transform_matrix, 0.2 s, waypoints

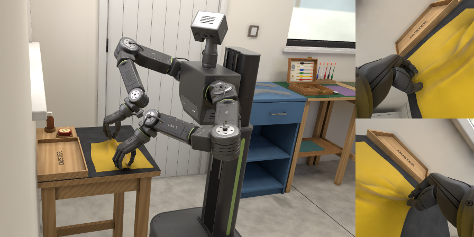R 484 26 41, 14 0 -99, 99 0 14, 0, tips 13 24 105, 18 36 103, 3 36 105, -11 38 102, -23 40 92. L 464 222 13, 3 0 -100, -100 0 -3, 26, tips 13 -22 104, 17 -60 105, 4 -60 105, -10 -61 102, -23 -62 92. Base. Camera 762 1387 642, -37 -87 -34, -93 36 9
right matrix: -0.002 0.991 0.137 0.484 1.000 0.002 0.000 0.026 0.000 0.137 -0.991 0.041; gripper: 0.000; thumb: 0.013 0.024 0.105; index: 0.018 0.036 0.103; middle: 0.003 0.036 0.105; ring: -0.011 0.038 0.102; little: -0.023 0.040 0.092
left matrix: 0.003 -0.999 0.032 0.464 -1.000 -0.003 0.001 0.222 -0.001 -0.032 -1.000 0.013; gripper: 0.026; thumb: 0.013 -0.022 0.104; index: 0.017 -0.060 0.105; middle: 0.004 -0.060 0.105; ring: -0.010 -0.061 0.102; little: -0.023 -0.062 0.092
base: 0.000 0.000 0.000

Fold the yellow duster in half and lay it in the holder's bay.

right matrix: -0.002 0.991 0.137 0.484 1.000 0.002 0.000 0.026 -0.001 0.137 -0.991 0.040; thumb: 0.014 0.045 0.098; index: 0.016 0.029 0.100; middle: 0.004 0.033 0.103; ring: -0.011 0.039 0.102
left matrix: 0.003 -0.998 0.062 0.462 -1.000 -0.003 -0.003 0.222 0.003 -0.062 -0.998 0.013; gripper: 0.019; thumb: 0.012 -0.024 0.104; index: 0.017 -0.055 0.105; middle: 0.004 -0.055 0.105; ring: -0.010 -0.055 0.102; little: -0.023 -0.057 0.092
